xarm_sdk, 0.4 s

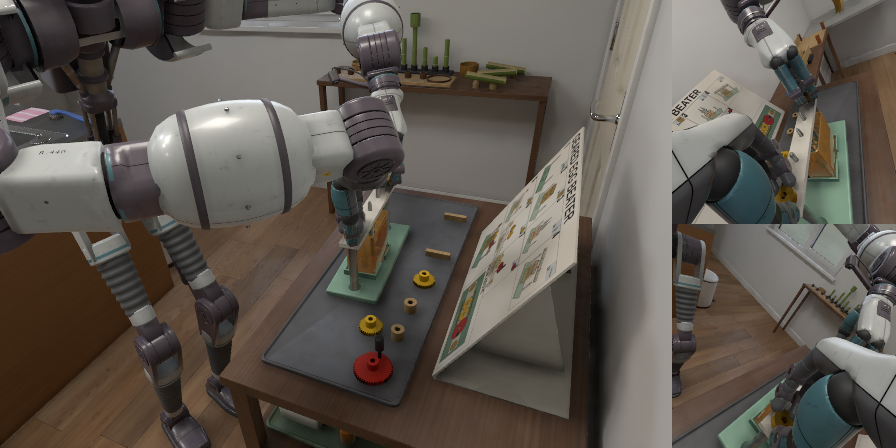R 637 102 151, -3 3 -100, -69 72 4, 15, tips 22 39 152, 35 74 154, 8 74 153. L 560 299 151, 4 -3 -100, -79 61 -5, 15, tips 23 -39 153, 34 -76 154, 8 -74 154. Base. Camera 1102 -402 605, -59 60 -54, 74 67 -6
right.set_servo_cartesian([637.2, 101.9, 150.9, 177.5, -0.2, -136.2])
right.set_gripper_position(105)
right.move_thumb(21.6, 38.6, 152.3)
right.move_index(34.6, 73.6, 154.3)
right.move_middle(7.9, 73.8, 153.3)
left.set_servo_cartesian([560.3, 299.2, 150.6, -177.1, 0.0, -127.9])
left.set_gripper_position(110)
left.move_thumb(22.6, -38.7, 152.7)
left.move_index(33.6, -75.5, 154.0)
left.move_middle(8.1, -73.5, 154.1)
base.move(0.0, 0.0, 0.0)

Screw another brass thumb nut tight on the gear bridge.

right.set_servo_cartesian([636.4, 102.4, 150.8, 177.0, -0.1, -153.7])
right.set_gripper_position(2)
right.move_thumb(24.5, 68.5, 141.1)
right.move_index(31.2, 57.9, 148.4)
right.move_middle(7.5, 59.6, 146.6)
left.set_servo_cartesian([561.1, 298.6, 151.5, -176.8, -0.3, -143.1])
left.set_gripper_position(3)
left.move_thumb(22.4, -65.6, 142.7)
left.move_index(31.6, -63.5, 149.7)
left.move_middle(8.3, -59.6, 148.1)
base.move(0.0, 0.2, 0.0)
